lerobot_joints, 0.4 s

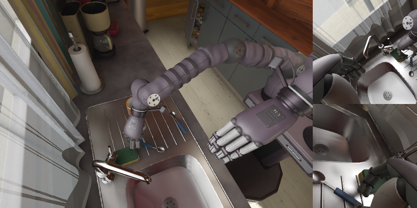R joints 9 63 20 47 -12 50 -51, 799 -193 909, -2 -1 -100, 65 76 -2, 17, tips 15 28 139, 23 61 140, 6 60 139, -9 32 69, -22 32 62. L joints -40 17 -4 100 -47 51 56, 593 17 1208, 0 0 -100, -100 0 0, 114, tips 15 24 137, 21 -109 141, 4 -109 141, -13 -110 136, -28 -111 118. Torso joints 541. Camera 860 102 1608, -24 -53 -82, -92 38 3
{"right_j1.pos": 8.9, "right_j2.pos": 63.0, "right_j3.pos": 20.3, "right_j4.pos": 46.7, "right_j5.pos": -11.7, "right_j6.pos": 49.6, "right_j7.pos": -50.6, "right_grip.pos": 15, "right_thumb_x.pos": 15.5, "right_thumb_y.pos": 28.5, "right_thumb_z.pos": 138.6, "right_index_x.pos": 23.3, "right_index_y.pos": 60.7, "right_index_z.pos": 139.5, "right_middle_x.pos": 5.9, "right_middle_y.pos": 60.3, "right_middle_z.pos": 139.2, "right_ring_x.pos": -8.9, "right_ring_y.pos": 32.3, "right_ring_z.pos": 68.6, "right_little_x.pos": -22.1, "right_little_y.pos": 31.9, "right_little_z.pos": 62.0, "left_j1.pos": -40.0, "left_j2.pos": 17.3, "left_j3.pos": -3.8, "left_j4.pos": 99.6, "left_j5.pos": -46.5, "left_j6.pos": 50.9, "left_j7.pos": 56.3, "left_grip.pos": 100, "left_thumb_x.pos": 15.0, "left_thumb_y.pos": 24.4, "left_thumb_z.pos": 137.4, "left_index_x.pos": 21.1, "left_index_y.pos": -109.2, "left_index_z.pos": 140.6, "left_middle_x.pos": 4.0, "left_middle_y.pos": -109.3, "left_middle_z.pos": 140.5, "left_ring_x.pos": -12.6, "left_ring_y.pos": -110.0, "left_ring_z.pos": 135.9, "left_little_x.pos": -28.1, "left_little_y.pos": -111.1, "left_little_z.pos": 118.1, "t1.pos": 541.3}

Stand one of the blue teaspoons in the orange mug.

{"right_j1.pos": 9.4, "right_j2.pos": 63.9, "right_j3.pos": 19.7, "right_j4.pos": 49.7, "right_j5.pos": -11.3, "right_j6.pos": 45.8, "right_j7.pos": -51.1, "right_grip.pos": 21, "right_thumb_x.pos": 14.5, "right_thumb_y.pos": 22.0, "right_thumb_z.pos": 139.6, "right_index_x.pos": 23.2, "right_index_y.pos": 61.7, "right_index_z.pos": 140.7, "right_middle_x.pos": 6.4, "right_middle_y.pos": 62.4, "right_middle_z.pos": 141.0, "right_ring_x.pos": -8.9, "right_ring_y.pos": 32.3, "right_ring_z.pos": 70.5, "right_little_x.pos": -22.6, "right_little_y.pos": 31.9, "right_little_z.pos": 61.8, "left_j1.pos": -40.0, "left_j2.pos": 17.4, "left_j3.pos": -3.8, "left_j4.pos": 99.5, "left_j5.pos": -46.5, "left_j6.pos": 50.9, "left_j7.pos": 56.2, "left_grip.pos": 100, "left_thumb_x.pos": 15.0, "left_thumb_y.pos": 24.4, "left_thumb_z.pos": 137.4, "left_index_x.pos": 21.1, "left_index_y.pos": -109.2, "left_index_z.pos": 140.6, "left_middle_x.pos": 4.0, "left_middle_y.pos": -109.3, "left_middle_z.pos": 140.5, "left_ring_x.pos": -12.6, "left_ring_y.pos": -110.0, "left_ring_z.pos": 135.9, "left_little_x.pos": -28.1, "left_little_y.pos": -111.1, "left_little_z.pos": 118.1, "t1.pos": 541.3}
